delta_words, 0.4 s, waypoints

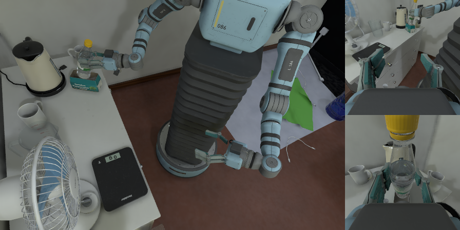R -318 645 727, -99 12 10, 10 0 100, 53. L 196 653 338, -85 27 45, 47 1 88, 90. Camera 1684, 10 82 57, 99 -12 0

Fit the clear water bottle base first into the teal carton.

R right 1 down 8 tipaway 0 close 7 L right 1 tipright 1
